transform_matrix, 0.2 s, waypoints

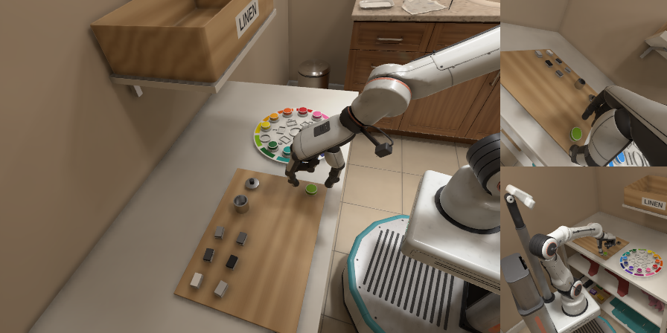R 448 205 858, 0 1 -100, 92 40 0, 42, tips 21 23 176, 22 109 178, 9 62 105, -14 57 94, -30 55 84. Camera 282 663 1438, 43 -54 -72, -85 -52 -11
matrix: -0.402 0.916 0.000 0.448 0.916 0.402 0.008 0.205 0.008 0.004 -1.000 0.858; gripper: 0.042; thumb: 0.021 0.023 0.176; index: 0.022 0.109 0.178; middle: 0.009 0.062 0.105; ring: -0.014 0.057 0.094; little: -0.030 0.055 0.084

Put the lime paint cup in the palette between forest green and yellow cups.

matrix: -0.402 0.916 0.000 0.448 0.916 0.402 0.009 0.204 0.008 0.004 -1.000 0.842; gripper: 0.027; thumb: 0.021 0.035 0.176; index: 0.021 0.098 0.178
